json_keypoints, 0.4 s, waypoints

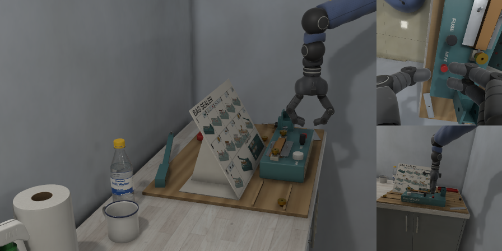R 639 -399 130, 0 0 -100, 93 36 0, 28, tips 0 -26 159, 15 25 160, -15 25 160. Base. Camera 119 1112 657, 54 -78 -32, -83 -56 -3
{"arm": {"points": [639.8, -399.5, 250.2, 616.8, -407.9, 130.2, 662.0, -390.3, 130.1], "thumb": [0.0, -26.2, 158.6], "index": [15.2, 24.9, 160.4], "middle": [-15.2, 24.7, 160.1]}, "base": [0.0, 0.0, 0.000]}

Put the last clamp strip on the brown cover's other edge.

{"arm": {"points": [634.7, -538.4, 231.9, 612.9, -550.0, 112.0, 656.2, -527.7, 111.8], "thumb": [0.0, -26.3, 158.6], "index": [15.2, 25.0, 160.3], "middle": [-15.2, 24.8, 160.0]}, "base": [0.0, 0.0, -0.001]}
